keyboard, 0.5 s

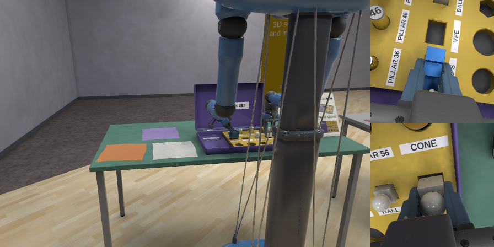R 521 531 1568, 0 100 0, 99 0 13, 34. L 293 519 1538, 63 77 8, 13 0 -99, 24. Base. Camera 594, 0 29 96, 100 1 0

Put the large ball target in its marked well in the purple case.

R> f10 s1 x10 L> x24
